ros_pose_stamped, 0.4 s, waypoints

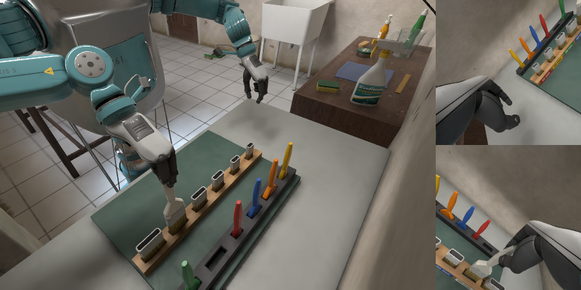R 489 -299 222, 10 -3 -99, 96 -27 10, 1, tips 16 35 123, 16 57 125, 7 45 63. L 501 166 158, 0 0 -100, -92 38 0, 14, tips 15 -26 124, 15 -68 125, 6 -43 74. Base. Camera 714 -502 562, -35 66 -67, 89 45 -3
right_pose: {position: {x: 0.4894, y: -0.2994, z: 0.2222}, orientation: {x: 0.796, y: 0.603, z: 0.032, w: 0.040}}
right_gripper: {position: 0.0009}
right_thumb: {thumb_x: 0.0156, thumb_y: 0.0353, thumb_z: 0.1234}
right_index: {index_x: 0.0159, index_y: 0.0571, index_z: 0.1253}
right_middle: {middle_x: 0.0067, middle_y: 0.0453, middle_z: 0.0634}
left_pose: {position: {x: 0.5006, y: 0.1656, z: 0.1580}, orientation: {x: 0.555, y: -0.832, z: -0.002, w: 0.000}}
left_gripper: {position: 0.0142}
left_thumb: {thumb_x: 0.0150, thumb_y: -0.0263, thumb_z: 0.1238}
left_index: {index_x: 0.0152, index_y: -0.0676, index_z: 0.1254}
left_middle: {middle_x: 0.0062, middle_y: -0.0435, middle_z: 0.0740}
base: {forward: 0.0000, left: 0.0000, turn_left: 0.000}

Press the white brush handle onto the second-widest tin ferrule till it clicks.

right_pose: {position: {x: 0.4903, y: -0.2991, z: 0.2011}, orientation: {x: 0.796, y: 0.603, z: 0.032, w: 0.040}}
right_gripper: {position: 0.0000}
right_thumb: {thumb_x: 0.0166, thumb_y: 0.0453, thumb_z: 0.1204}
right_index: {index_x: 0.0179, index_y: 0.0461, index_z: 0.1213}
right_middle: {middle_x: 0.0067, middle_y: 0.0453, middle_z: 0.0624}
left_pose: {position: {x: 0.5007, y: 0.1657, z: 0.1578}, orientation: {x: 0.555, y: -0.832, z: -0.002, w: 0.000}}
left_gripper: {position: 0.0143}
left_thumb: {thumb_x: 0.0152, thumb_y: -0.0262, thumb_z: 0.1238}
left_index: {index_x: 0.0149, index_y: -0.0675, index_z: 0.1254}
left_middle: {middle_x: 0.0058, middle_y: -0.0437, middle_z: 0.0738}
